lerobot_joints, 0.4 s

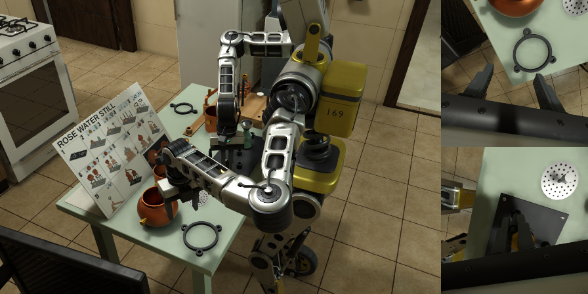R joints 87 -5 -111 104 -96 56 -6, 239 131 93, -12 23 -97, 90 44 0, 11. L joints 112 106 -121 129 -101 86 -13, 263 408 149, 0 0 -100, -62 -78 0, 66. Torso joints 462. Base. Camera -114 1033 945, 30 -72 -62, -92 -39 0
{"right_j1.pos": 87.2, "right_j2.pos": -5.4, "right_j3.pos": -111.2, "right_j4.pos": 104.1, "right_j5.pos": -96.5, "right_j6.pos": 55.6, "right_j7.pos": -5.7, "right_grip.pos": 10, "left_j1.pos": 111.6, "left_j2.pos": 105.7, "left_j3.pos": -120.8, "left_j4.pos": 129.1, "left_j5.pos": -100.8, "left_j6.pos": 85.7, "left_j7.pos": -13.3, "left_grip.pos": 60, "t1.pos": 461.7, "forward.pos": 0.0, "left.pos": 0.0, "turn_left.pos": 0.0}

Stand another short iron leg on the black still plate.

{"right_j1.pos": 86.1, "right_j2.pos": -5.7, "right_j3.pos": -112.3, "right_j4.pos": 103.3, "right_j5.pos": -97.6, "right_j6.pos": 54.9, "right_j7.pos": -5.7, "right_grip.pos": 0, "left_j1.pos": 111.6, "left_j2.pos": 105.7, "left_j3.pos": -120.8, "left_j4.pos": 129.1, "left_j5.pos": -100.8, "left_j6.pos": 85.7, "left_j7.pos": -13.3, "left_grip.pos": 60, "t1.pos": 461.8, "forward.pos": -0.1, "left.pos": 0.0, "turn_left.pos": 0.0}
